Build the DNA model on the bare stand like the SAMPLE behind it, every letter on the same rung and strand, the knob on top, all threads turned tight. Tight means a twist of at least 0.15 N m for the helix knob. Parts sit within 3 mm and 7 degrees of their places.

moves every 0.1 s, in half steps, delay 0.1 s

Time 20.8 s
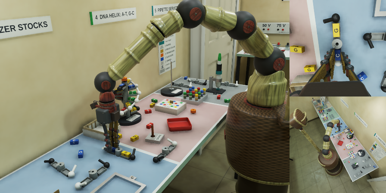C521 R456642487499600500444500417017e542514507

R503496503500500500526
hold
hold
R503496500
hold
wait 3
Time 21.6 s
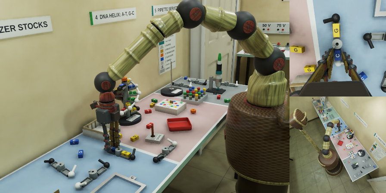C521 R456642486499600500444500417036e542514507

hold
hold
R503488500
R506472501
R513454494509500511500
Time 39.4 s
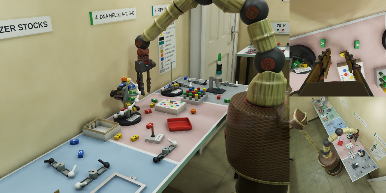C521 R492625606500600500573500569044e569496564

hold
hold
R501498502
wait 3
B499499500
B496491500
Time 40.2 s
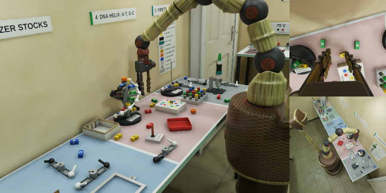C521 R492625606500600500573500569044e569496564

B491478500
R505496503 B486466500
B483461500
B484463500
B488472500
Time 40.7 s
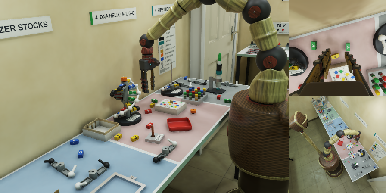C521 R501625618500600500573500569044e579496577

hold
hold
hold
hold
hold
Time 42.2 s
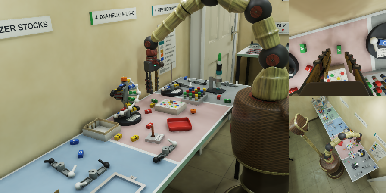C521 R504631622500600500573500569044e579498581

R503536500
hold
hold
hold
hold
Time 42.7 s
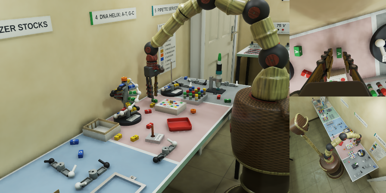C521 R504637623500600500573500569032e577502582

hold
hold
hold
R508514501
R514530501
R513534500499500498500
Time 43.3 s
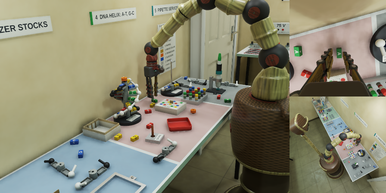C521 R505639623500600500573500569032e576503583

R504518499
R502506499
hold
hold
hold
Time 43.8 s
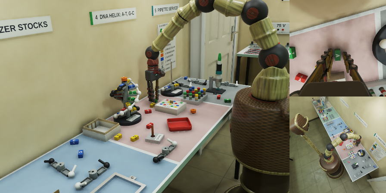C521 R506643623500600500573500569032e575505584

hold
R502498499500500500480
hold
hold
hold
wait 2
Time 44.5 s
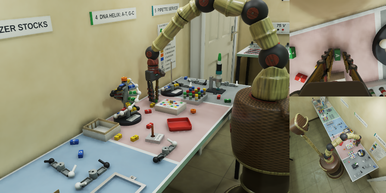C521 R506643623500600500573500569024e575505584

hold
hold
hold
R502496499500500500494
R504488499
R510476502
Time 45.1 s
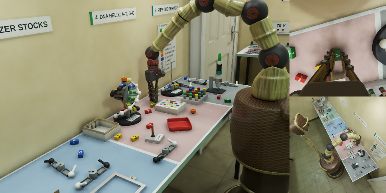C521 R506643623501600500573500569017e575505584

R523456509501506502500
R542434520500520500500
R559416532500534500500
R573408539500546500500
R580410541500554500500
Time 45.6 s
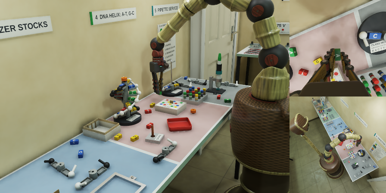C521 R516628629499600500585501552017e587494583

R585416544499560498500
R590428548499564498500
R593440551500568497500
R599456551500572497500
R601470554500574497500
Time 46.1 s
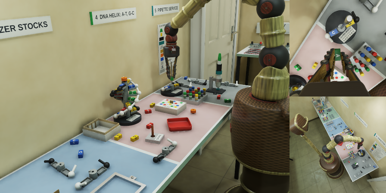C521 R536612639499600500600501506017e601484582

R604482555499574498500
R604490555500576497500
R603498553500576497500
R601506552500576497500
R601510552502576499500
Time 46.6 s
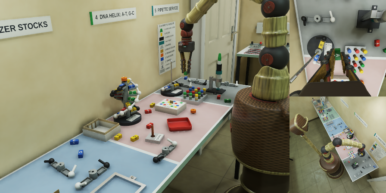C521 R561610653499600499583500444017e613480584

R600512553502578499500
R603514553502576499500
R603516553500576497500
R603516553500574497500
R601516554502574499500
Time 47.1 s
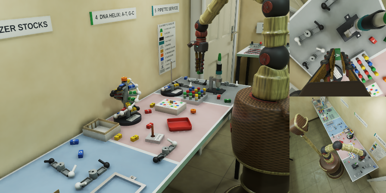C521 R589614668499600499525499403017e623481592

R604516555502570499500
R607520555502568499500
R608526557500564497500
R605532556502562499500
R596546551502554499500
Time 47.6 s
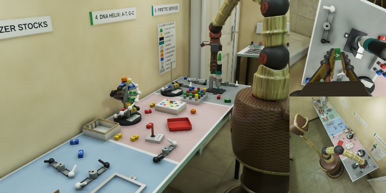C521 R612619681499600499473499404017e631484600

R583556546502546499500
R561558530500534497500
R534548516502522499500
R513530503503512497500
R502512499
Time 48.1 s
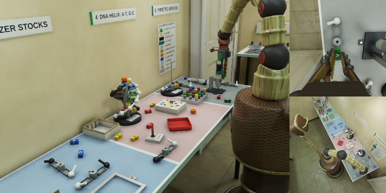C521 R627633690499600499444499417017e637493611

hold
hold
hold
R503508500500500503500
R500520500
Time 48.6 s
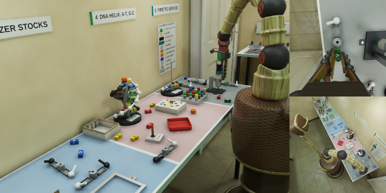C521 R627634690500600500443500418017e636493612

R500530497
R500530497
R502522496
R502512499
R502506499
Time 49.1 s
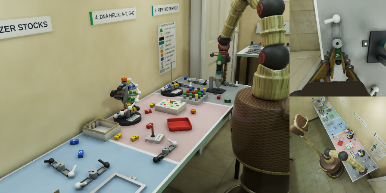C521 R627641690499600500443499418017e636497615

R500506497
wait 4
R502498496500500500514
hold
hold
R502498499
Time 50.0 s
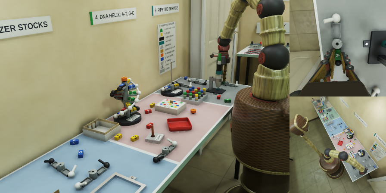C521 R627642690499600500443500418017e636498616

hold
hold
hold
hold
R500494497
R500482497
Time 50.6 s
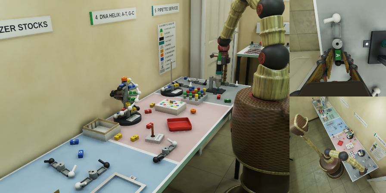C521 R627642690499600500443500418031e636498616

R502466496501498502500
R510440487501492502500
R519422469500482500500
R536420440500468500500
R550436413500454500500
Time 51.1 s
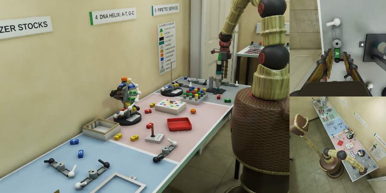C521 R629632687499600500448500415031e638492610

R562448398500444500500
R560454397499440498500
R556458395499436498500
R544464392499432498500
R520472388499430498500
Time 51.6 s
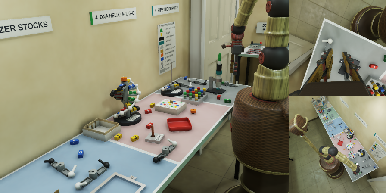C521 R643618661499600501498501400031e645476582

R490480387497430497500
R454494399497428497500
R425506414497428500500
R404518433497430500500
R395526447498434501500
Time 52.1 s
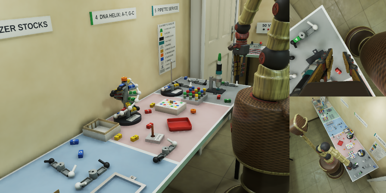C521 R634616637500600501555501417031e642472564

R391536452498436501500
R394546455498442501500
R409558461498450501500
R428568471500460503500
R456560481500472503500
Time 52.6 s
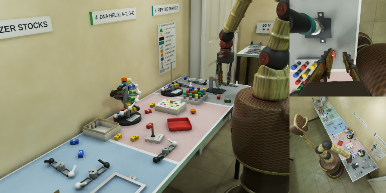C521 R610628626502600500588499453031e633476570

R480544491500484503500
R495520497501492504500e493516511
R500508497
hold
hold
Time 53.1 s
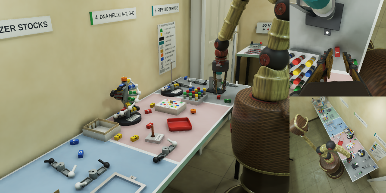C521 R606636625500600500593500463031e631479573

hold
hold
R500508497
R500520497499498498500
R500528497
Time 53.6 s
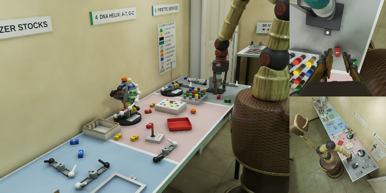C521 R605637625500600500593500462031e630480575

R499526498
R500520497
R503512497501500502500
R502504499
R502500499
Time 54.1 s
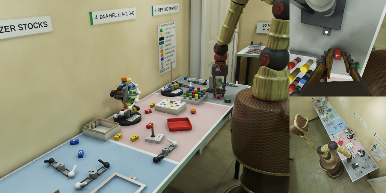C521 R605643625500600499593499463031e628482579

hold
hold
R502498499500500500480
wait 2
R500496497
hold
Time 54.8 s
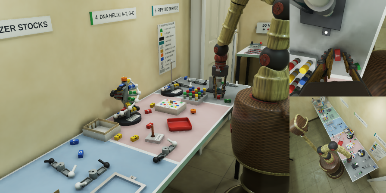C521 R605643625500600500593500463025e628483579

hold
hold
hold
R502488499
R502474499
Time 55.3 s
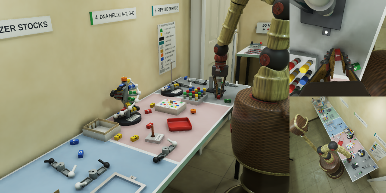C521 R605643625500600500593500463017e628483579

R502444499500496500500
R502412496500490500500
R518392506500480500500
R546394527500464500500
R573412549499450498500
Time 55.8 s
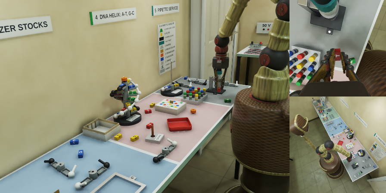C521 R606628625500600501595500470017e634475568

R593434564499442498500
R599456574500436497500
R598474585500432497500
R585492595500430497500
R573512606500430497500
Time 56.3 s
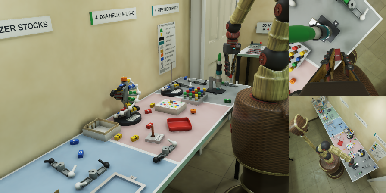C521 R627613641499600500598501519017e641472566

R557534611503430497500
R545550613503432497500
R535560606503440500500
R529568595503450500500
R521566573503462500500
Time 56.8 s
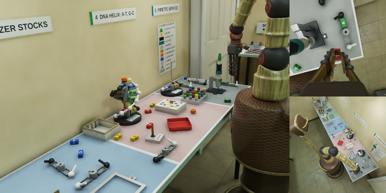C521 R640623671499600498569502572017e643484597

R514552543504476499500
R505532516504488499500
hold
R500502497
hold
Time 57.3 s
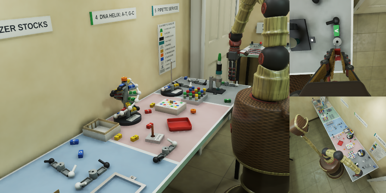C521 R643633679500600500558500582017e644489605

hold
hold
R502510499499498498500
R502524499
R502534499499498498500
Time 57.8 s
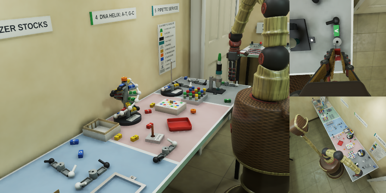C521 R643634679500600500558500582017e644489605

R503530500
R503522497
R502514496
R500508497
R500506497
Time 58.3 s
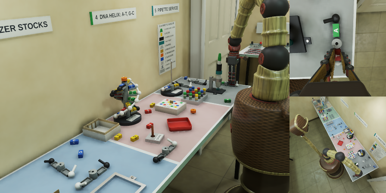C521 R643641679501600499557500582017e643493609

R502502499
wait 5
R502498496
hold
hold
R500498497500500500526
hold
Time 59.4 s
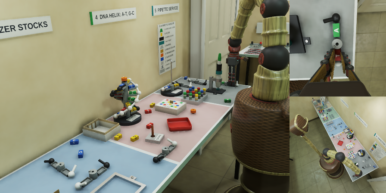C521 R643642679501600500557500582017e643494610

hold
hold
hold
hold
hold
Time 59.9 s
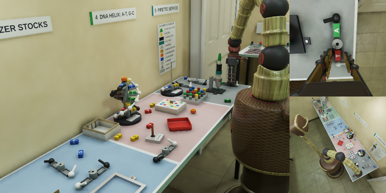C521 R643643679501600499557500582043e643494610

hold
R502490496
R502480496
R499460498496500495500
R497438503490500485500
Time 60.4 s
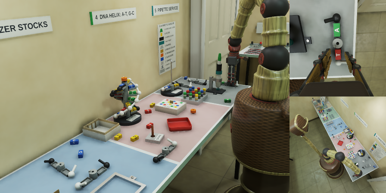C521 R643640679501600499557500582043e643493609

R483438511480500472500
R465466523473500460500
R457496530472500459500
R465508526480502470500
R480502514489502483500
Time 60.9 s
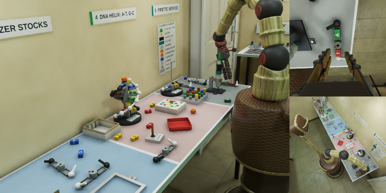C521 R636633684527594481557500582043e633497616

hold
hold
hold
hold
hold
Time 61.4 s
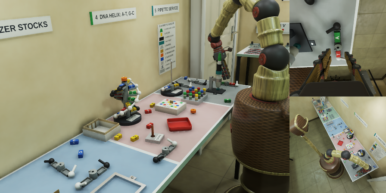C521 R634633684531593478557500582043e629501620

hold
R500514500
R498530501501498502500
R498544501
R500540500
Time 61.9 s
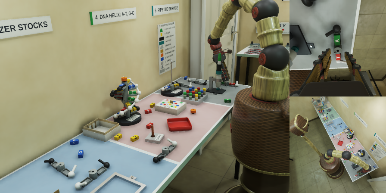C521 R634637685531593479557500582043e629503622

R503530497
R502516499
hold
R500500497
hold
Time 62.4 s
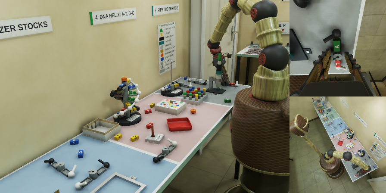C521 R634643685531593479557500582043e628507624

hold
R502496499500500500477
hold
hold
hold
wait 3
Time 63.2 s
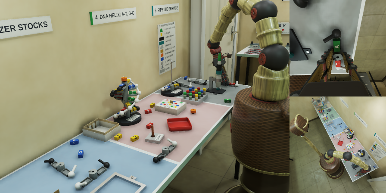C521 R634643685531593479557500582028e628507625

hold
hold
R500496497500500500490
R499490498
R497476500
R484454503500504500500
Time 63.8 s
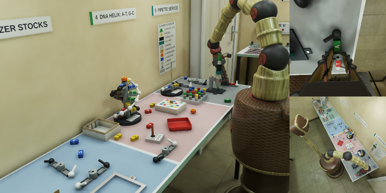C521 R634643685531593479557500582028e628507625

R465430508500512500500
R447414515500520500500
R433404519500530500500
R422404515500538500500
R412406510500544500500
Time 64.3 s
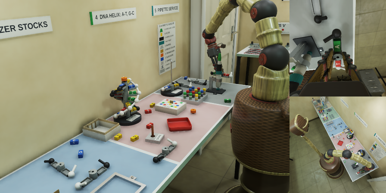C521 R622624689527593475569499573028e625501622

R406414499498548501500
R402422487500550503500
R399430477500552503500
R395434469498554501500
R394438465498554501500
